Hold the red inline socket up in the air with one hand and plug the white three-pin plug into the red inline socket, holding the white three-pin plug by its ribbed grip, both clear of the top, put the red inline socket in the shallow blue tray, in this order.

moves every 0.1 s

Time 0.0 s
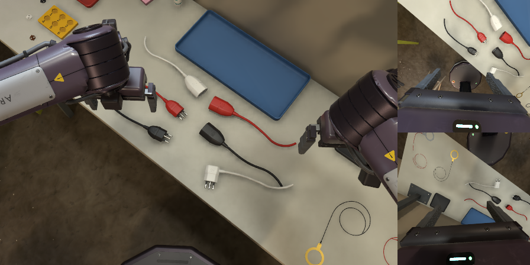C571 R561670300500600500400500504110e577600225 L461685328500600500600500496110e403608280

R499499499 L499499499
hold
R501500498
R505501498501500501500
R508503497503500502500
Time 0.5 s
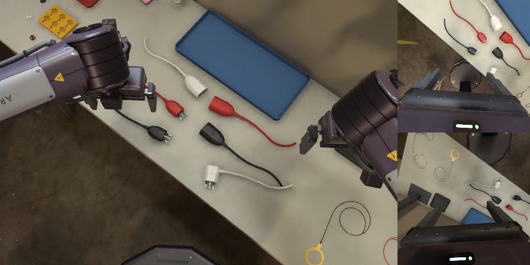C571 R562671300499600500400499504110e578601224 L461685328500600500600500496110e403608280

R511505497503501503500
R514507497503501503500 L499500498
R515509497504500504500e513513489
R514512496505499505500e515516486
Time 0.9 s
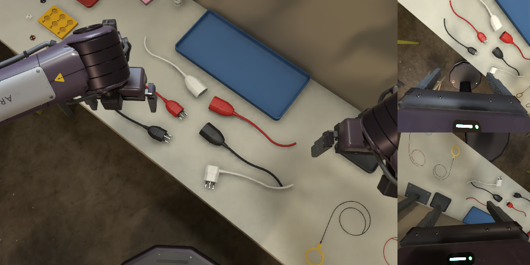C571 R569674299494600506400493505110e584606219 L461685328500600500600500496110e403608280

R514516496505499506500
R512520497505498506500
R508524498506497507500
R503528500506496508500
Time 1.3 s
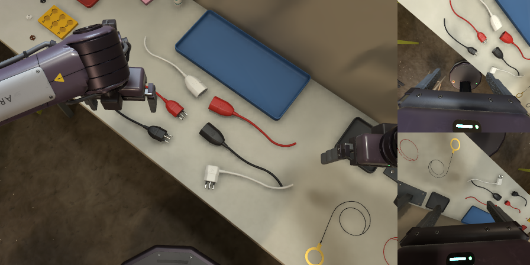C571 R574683298483598514402483501110e593618213 L461685328500600500600500496110e403608280

R496531502507494508500
R487532505507491508500e519540499
R479531506508487509500e518545503
R474528506509482509500e515545506
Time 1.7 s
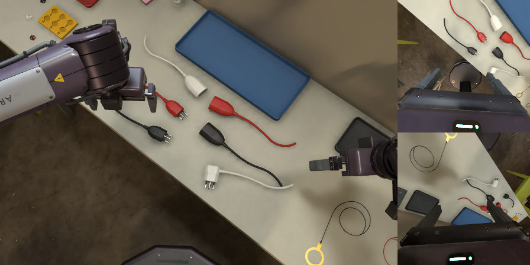C571 R569698300467592520406470484110e601636211 L461685328500600500600500496110e403608280

R470523506509478507500e512542513
R464520507510474506500e510539519 L499499499
R457518508512471506500e507538525
R452515508513469505500
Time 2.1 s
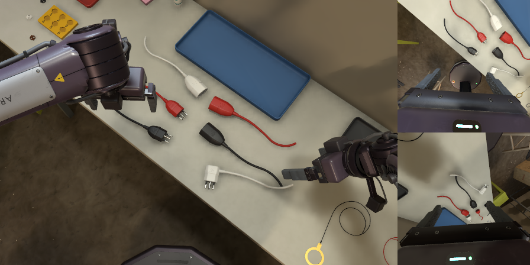C571 R554707304450585518423467445110e605653218 L461685328500600500600500496110e403608280

R448512507514468503500e501531535
R446510504515467502500e497525539 Le502500502
R445507503516465500500e494518542
R447506500516464498500e491510546
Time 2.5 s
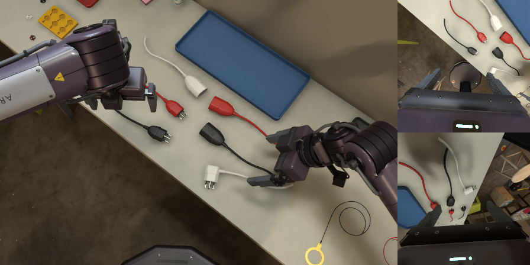C571 R531712307441580508463482409110e604664235 L461685328500600500600500496110e403608280

R451505497516464497500e488504545
R455504495516465496500e486497544
R460505493515465494500e482493542
R467505492515465493500e481487541
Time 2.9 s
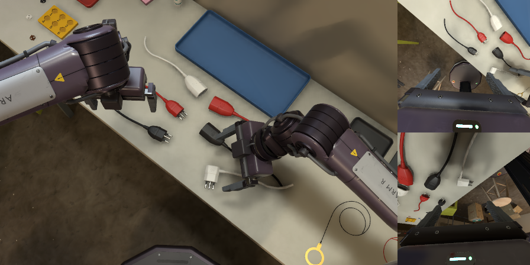C571 R511715305446584495517505402110e598663254 L461685328500600500600500496110e403608280

R473506492515467492500e481483536
R480507493514468490500e479478533
R487508493513470489500e477477529
R493507495512472489500e478476524
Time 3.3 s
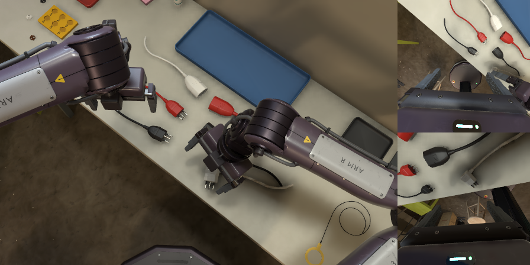C571 R502719303463592491563518425110e589654268 L461685328500600500600500496110e403609280

R498506497510474489500e479473520
R503506499509477489500e478474516
R505504501508479489500e480475513
R507503501507482489500e483478510
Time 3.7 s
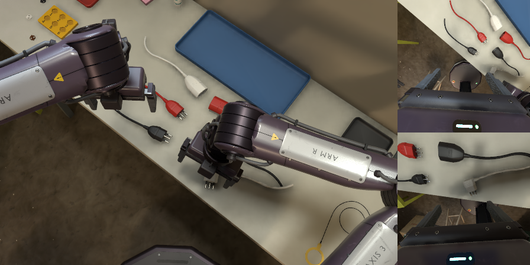C571 R503721303482598494589514456110e581643275 L461685328500600500600500496110e403608280

R509502502506485490500e484480507
R509501502504487491500e486483506
R508501502503489493500e488486504
R506500502503492495500e490488502
